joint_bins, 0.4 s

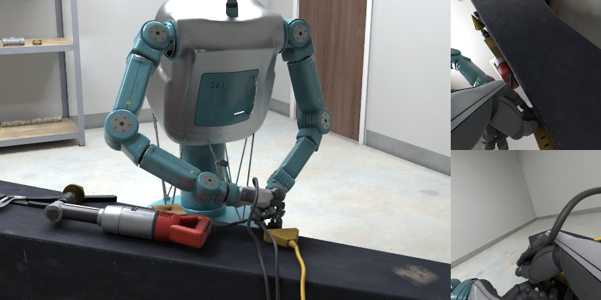R joints 58 35 -77 83 -24 20 127, 504 -1 470, -34 82 -46, 90 42 10, 2, tips 16 36 125, 22 50 125, 6 57 128. L joints 34 19 -67 78 61 21 -117, 520 -22 405, 95 -13 -30, 11 99 -8, 12, tips 15 -28 124, 15 -65 125, 6 -45 62. Torso joints 14. Camera 1961 -900 1101, -86 43 -27, 45 89 0

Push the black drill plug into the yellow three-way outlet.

126 125 130 121 129 133 125 0 128 128 128 128 128 128 128 128 128 132 127 125 123 126 131 133 0 128 128 128 128 128 128 128 128 128 128
